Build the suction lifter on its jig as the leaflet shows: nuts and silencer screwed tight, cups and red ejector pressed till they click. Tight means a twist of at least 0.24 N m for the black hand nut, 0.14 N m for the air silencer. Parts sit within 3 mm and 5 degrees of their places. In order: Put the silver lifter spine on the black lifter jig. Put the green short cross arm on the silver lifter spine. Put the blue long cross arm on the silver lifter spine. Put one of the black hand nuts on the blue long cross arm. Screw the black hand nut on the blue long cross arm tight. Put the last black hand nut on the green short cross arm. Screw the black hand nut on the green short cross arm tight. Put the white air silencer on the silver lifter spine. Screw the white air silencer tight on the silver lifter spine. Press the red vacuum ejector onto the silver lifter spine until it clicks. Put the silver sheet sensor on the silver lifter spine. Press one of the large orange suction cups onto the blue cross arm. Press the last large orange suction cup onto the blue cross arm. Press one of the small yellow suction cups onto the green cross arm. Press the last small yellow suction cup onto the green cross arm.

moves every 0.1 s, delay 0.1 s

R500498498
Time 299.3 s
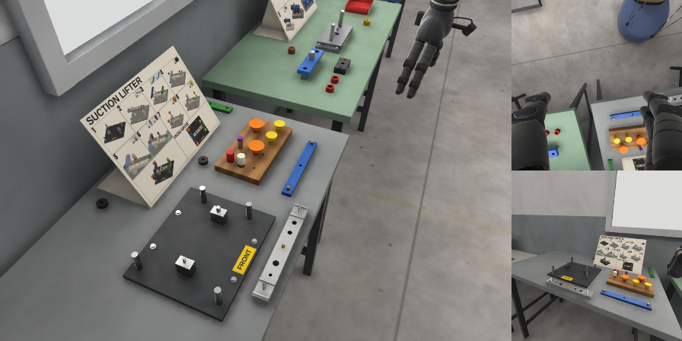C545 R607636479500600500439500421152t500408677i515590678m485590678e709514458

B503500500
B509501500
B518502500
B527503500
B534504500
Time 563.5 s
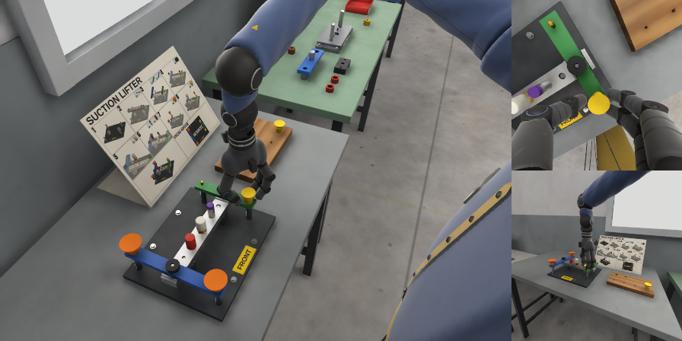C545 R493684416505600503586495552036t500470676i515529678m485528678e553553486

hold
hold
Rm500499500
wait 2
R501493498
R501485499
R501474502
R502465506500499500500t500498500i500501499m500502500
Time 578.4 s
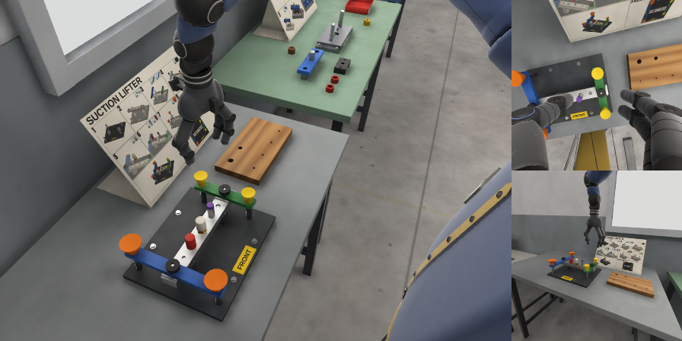C545 R468652425499600502564499577079t500448676i515550678m485550678e555529478

hold
hold
hold
hold
hold
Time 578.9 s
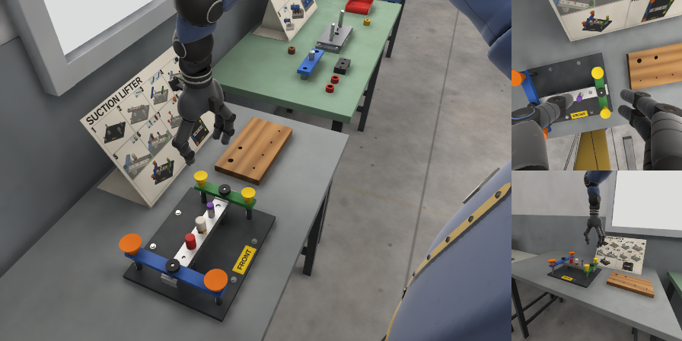C545 R468652425500600502564499577079t500448676i515550678m485550678e555529478

hold
hold
hold
hold
hold
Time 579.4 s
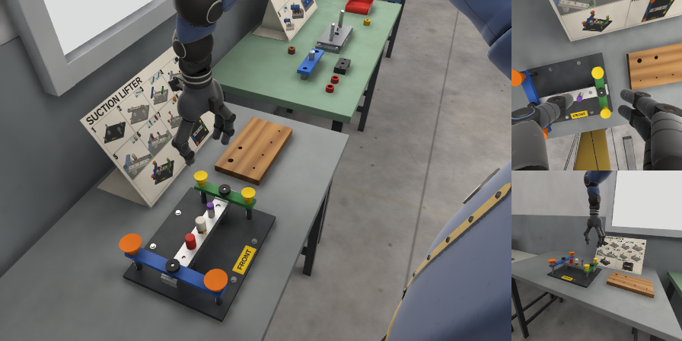C545 R468652425500600502564499577079t500448676i515550678m485550678e555529478

done
